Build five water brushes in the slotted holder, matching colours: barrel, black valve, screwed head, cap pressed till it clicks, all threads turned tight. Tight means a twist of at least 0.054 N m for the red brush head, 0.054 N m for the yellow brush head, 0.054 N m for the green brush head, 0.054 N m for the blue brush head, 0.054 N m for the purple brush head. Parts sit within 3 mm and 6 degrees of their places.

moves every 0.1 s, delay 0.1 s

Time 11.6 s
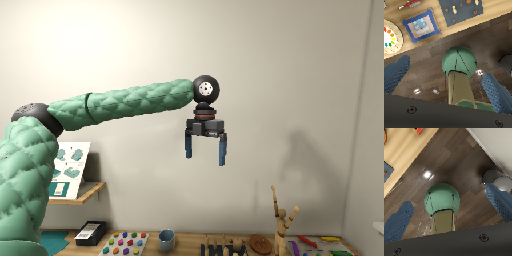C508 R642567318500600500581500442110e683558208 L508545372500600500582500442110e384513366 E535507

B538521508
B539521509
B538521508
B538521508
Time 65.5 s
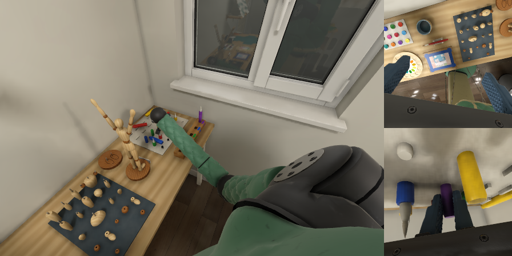C544 R452677449495574567400501492017e543673330 L362529281500600500580500560110e330497161 E463543

R505471505500502501500
R512460510500505500500
R527455511500508500500e495490517
R542456509499509500500e504493513
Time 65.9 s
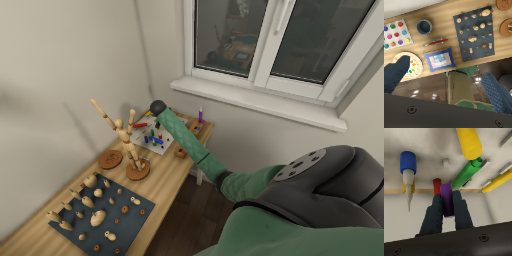C544 R457663452499574567400500498017e542671335 L362529281500600500580500560110e331497161 E463543

R552460505500509500500e513495509
R557463501500509500500e519496508
R560466497500508500500e524497504
R560470494500507500500e526498502
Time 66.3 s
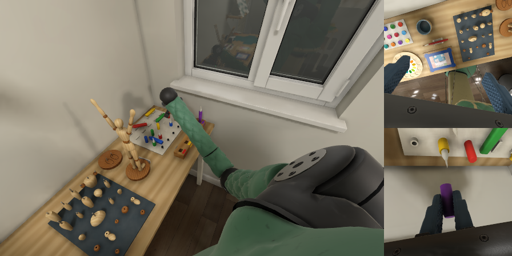C544 R479647453506575566400500510017e550669337 L362529281500600500580500560110e330497161 E463544

R556475492500506500500e526498499
R549480492500505499500e523499498
R536486493500504499500
R523491496
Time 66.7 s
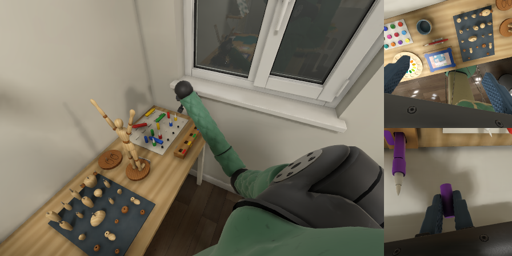C544 R498639450511574566401500517017e560669335 L361529281500600500580500560110e330497161 E463543

R511497498500501500500
hold
hold
hold
R511499496
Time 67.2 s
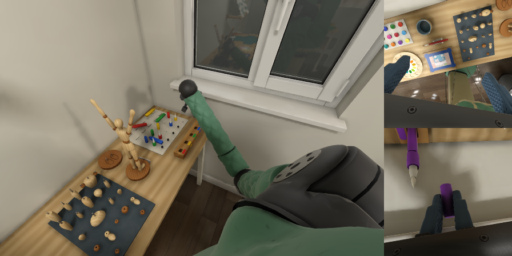C544 R501639450512574566402500518017e562669335 L361529281500600500580500560110e330497161 E463543

R521499493
R527500492
R526502492e514503490
R519504495
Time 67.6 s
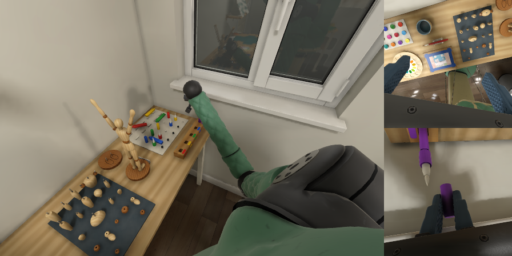C544 R508639447512574566402500518017e569670331 L362529281500600500580500560110e330497161 E463543

R511508497
R505508499
R502509499
R501513499
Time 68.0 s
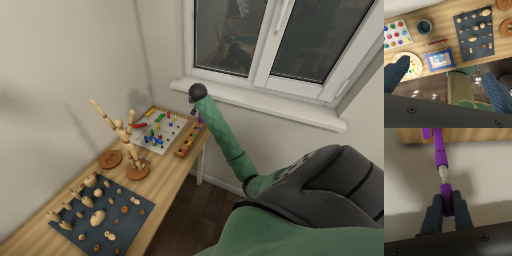C544 R512642446512574566402500518017e571671328 L361529281500600500580500560110e330497161 E463543

R501516499
R501517499e497505492
R501514499
R501512500
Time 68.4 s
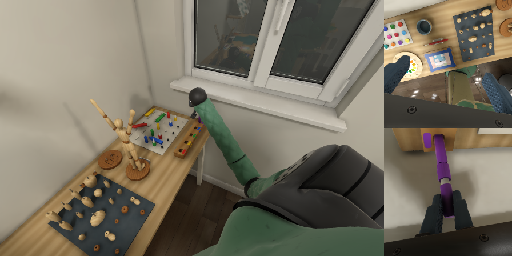C544 R512649446512574566402500518017e572673325 L361529281500600500580500560110e330497161 E463543

R501510500
R501512500
hold
R502502502
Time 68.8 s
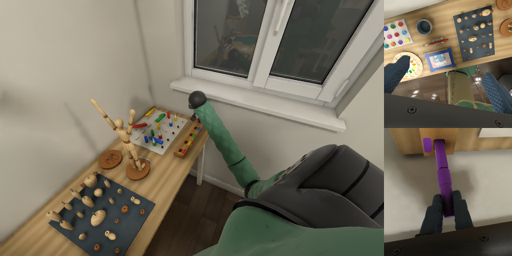C544 R512650447512573567402500518017e573674325 L361529282500600500580500560110e330497163 E463543

R502492502
R502490502
hold
hold
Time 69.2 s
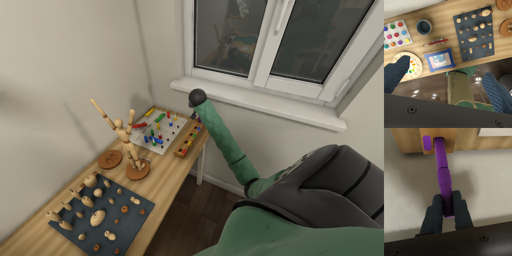C544 R512648446512575565402500518017e572672326 L361529282500600500580500560110e330497161 E463543

hold
hold
hold
hold
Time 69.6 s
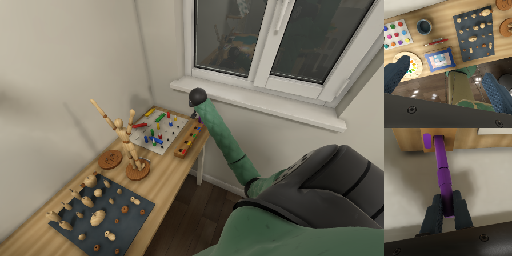C544 R512647446512574566402500518017e572672326 L361529281500600500580500560110e330497161 E463543

R501504500e494502499
R501506500500500500514
R501505499
hold
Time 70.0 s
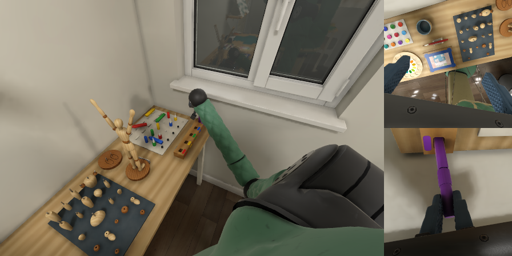C544 R512649446512575566402500518017e572673325 L361529281500600500580500560110e330497161 E463543

hold
R501498500
R501494500
R502489500
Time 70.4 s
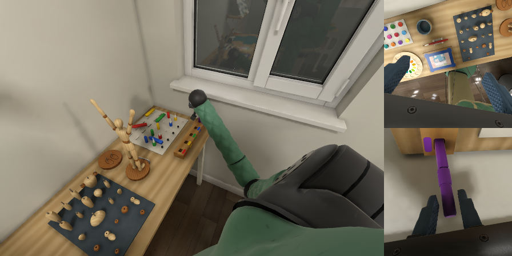C544 R512649446512574566402500518031e572673325 L361529281500600500580500560110e330497161 E463543

R502481500
R501476500
R501478500e492495513
R501484500
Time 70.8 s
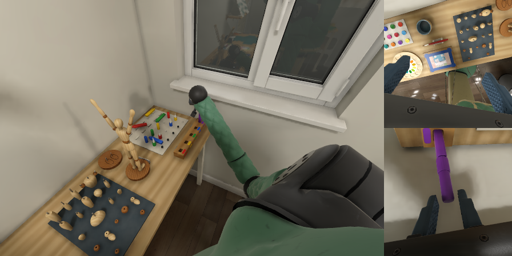C544 R512641446512574566402500518031e571671329 L361529281500600500580500560110e330497161 E463543

R501492500
hold
hold
R501499499500500500470
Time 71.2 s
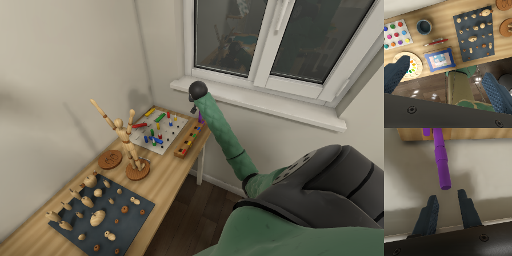C544 R512639446512574566402500518031e570670330 L361529281500600500580500560110e330497161 E463543

hold
hold
hold
hold
hold
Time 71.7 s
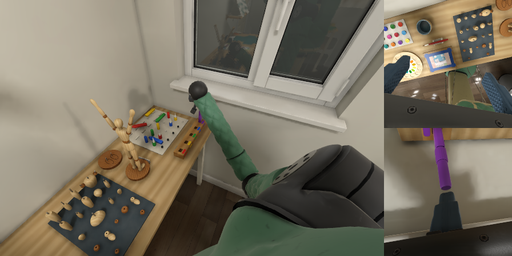C544 R512639446512574566402501518000e570670330 L361529281500600500580500560110e330497161 E463543

R501501500
R501505500
R501509499
R501510499
R501510499
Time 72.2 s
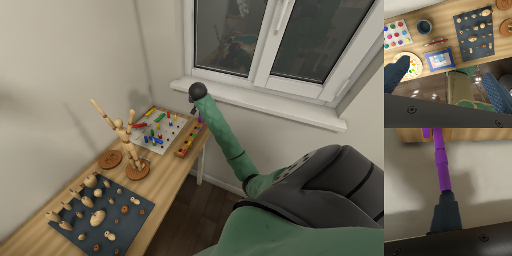C544 R512641446512574566402500518000e571671329 L361529281500600500580500560110e330497161 E463543

R502514500
R502516501
hold
R501511503
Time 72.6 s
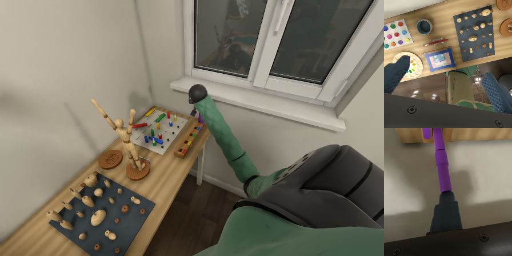C544 R512641447512573568402500518000e572672330 L361529282500600500580500560110e330497164 E463543

R501502503e492500504
R502498502
R502497500
hold
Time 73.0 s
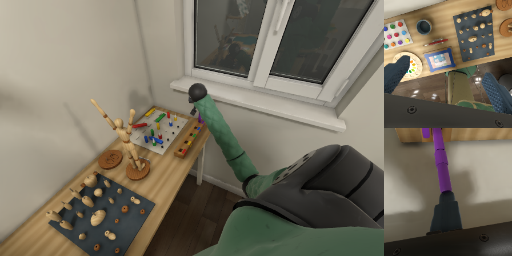C544 R512640447512574566402500518000e571671330 L361529282500600500580500560110e330497162 E463543

hold
R501498498
hold
hold
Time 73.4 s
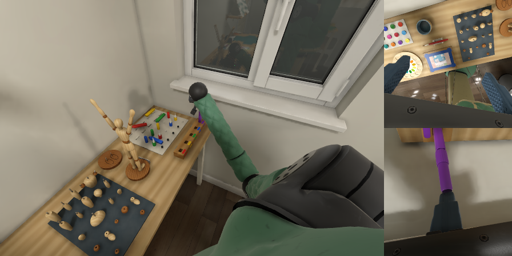C544 R512640446512574566402500518000e571671330 L361529281500600500580500560110e330497161 E463543

hold
R500500500
hold
hold
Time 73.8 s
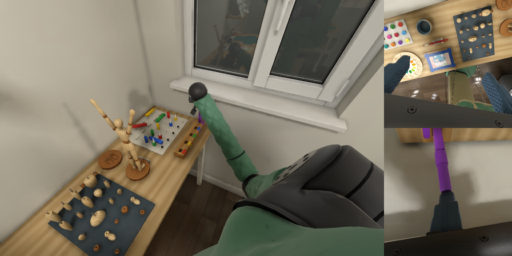C544 R512640446512574566402501518000e570671329 L361529281500600500580500560110e330497161 E463543

hold
R502499500500500500530
hold
hold
R501499499
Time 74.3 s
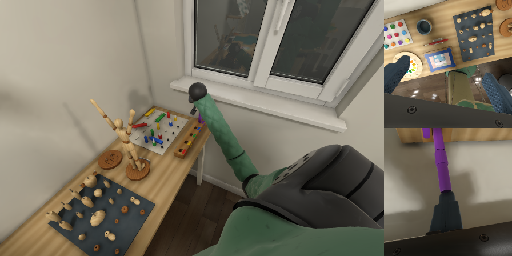C544 R512640447512574566402501518019e570671330 L361529281500600500580500560110e330497161 E463543

hold
hold
R501501499
R501505500
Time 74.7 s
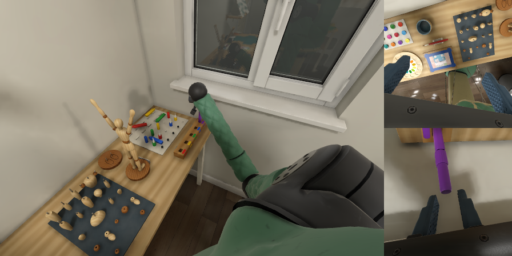C544 R512641446512574566402501518030e571671329 L361529281500600500580500560110e330497161 E463543

R501511500
R501518499
R501520499
R501515499e497505493
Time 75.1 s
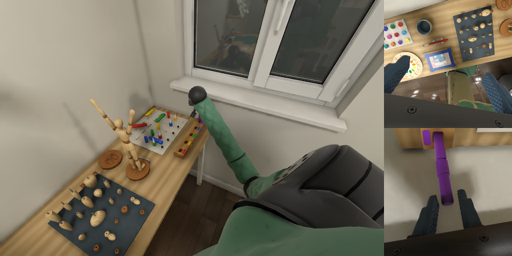C544 R512647446512574566402501518030e572672326 L361529281500600500580500560110e330497161 E463543

R501508499
hold
hold
R501499500500500501470
hold
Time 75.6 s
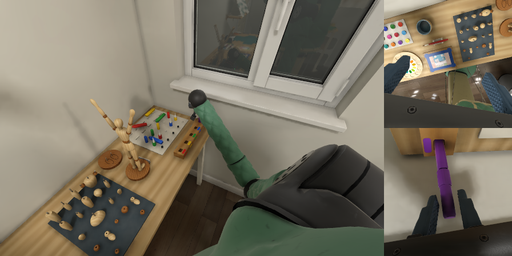C544 R512649446512574566402501518030e572673325 L361529281500600500580500560110e330497161 E463543

hold
hold
R501498500
R501494500
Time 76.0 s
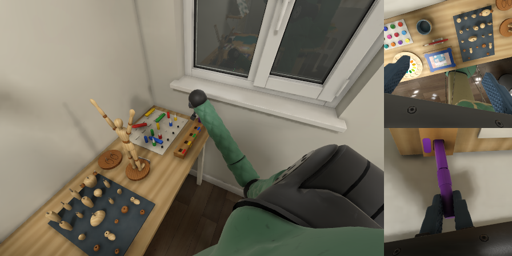C544 R512649446512575566402500518017e572673325 L361529281500600500580500560110e330497161 E463543

R502491499
R502492499
hold
hold
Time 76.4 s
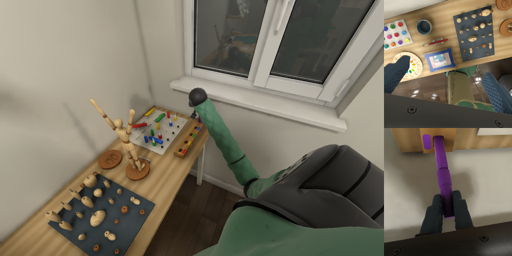C544 R512647446512575566402500518017e572673326 L361529281500600500580500560110e330497161 E463543

hold
R501504500
R501507500500500500514
R501506499
R501502499
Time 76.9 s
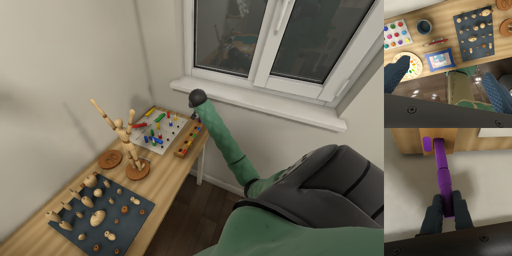C544 R512649446512575566402500518029e572673325 L361529281500600500580500560110e330497161 E463543

hold
R501498500
R501494500
R501488500
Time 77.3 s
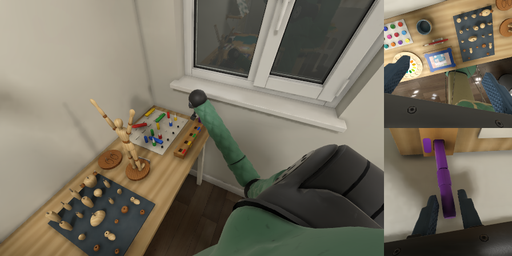C544 R512649446512575566402500518031e572673325 L361529281500600500580500560110e330497161 E463543

R501480500e493496511
R501475500e491495513
R501478500
R501484500
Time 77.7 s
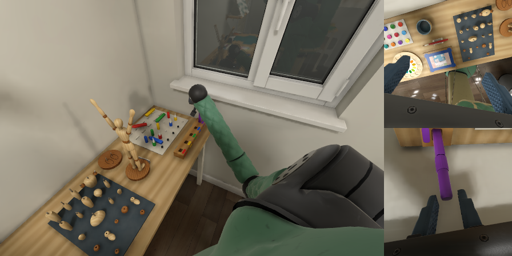C544 R512641446512575566402500518031e570671329 L361529281500600500580500560110e330497161 E463543

R501492499
R501496499
hold
R501499500501500500470
R501499500
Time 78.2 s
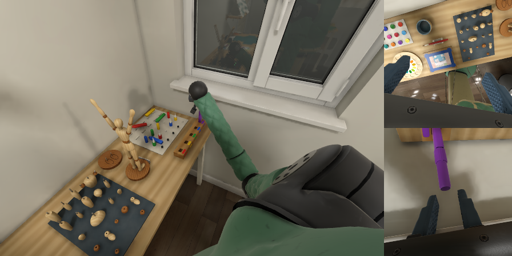C544 R512639446512575566402500518031e570671330 L361529281500600500580500560110e330497161 E463543

hold
hold
hold
R501503499
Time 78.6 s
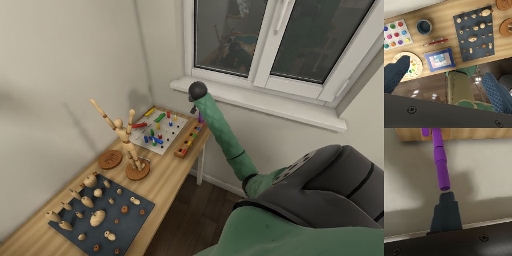C544 R512639446512574566402500518000e571671330 L361529281500600500580500560110e330497161 E463543

R501508499
R501511499
R502511500
R502516500499500500500e497504495
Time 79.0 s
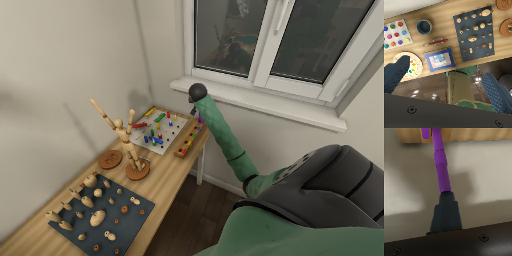C544 R512641446512574567402500518000e572671329 L361529281500600500580500560110e330497161 E463543

R501520501e496505494
R501520502
R501519503
R502509504
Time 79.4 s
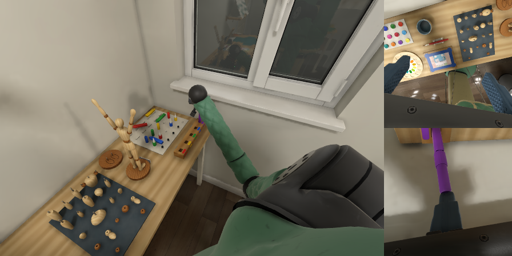C544 R512641448512572568402499518000e571672330 L361529283500600500580500560110e330497165 E463543

R502500503
R502498503
hold
hold
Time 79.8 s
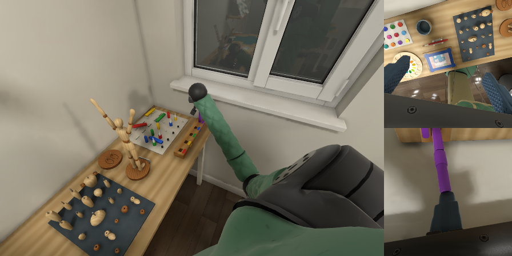C544 R512640447512574566402500518000e571671330 L361529282500600500580500560110e330497161 E463543

R502498497
R502498498500500500530
hold
R501500500
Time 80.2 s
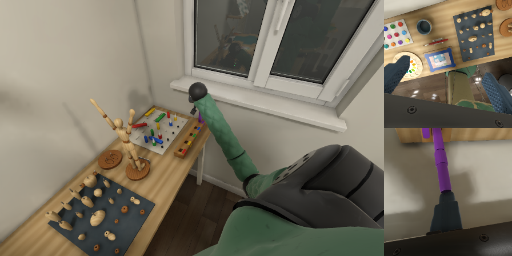C544 R512640446512574566402500518000e571671330 L361529281500600500580500560110e330497161 E463543

hold
hold
hold
hold
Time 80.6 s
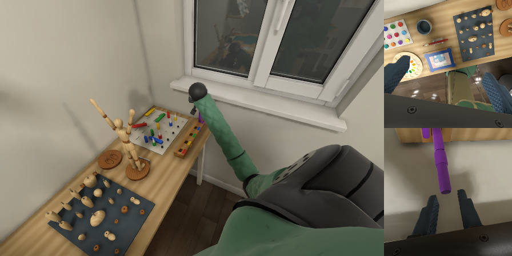C544 R512640446512574566402500518030e571671330 L361529281500600500580500560110e330497161 E463543

R501502499
R501506499
R501513500e496504494
R501519500e496505491
R501519499
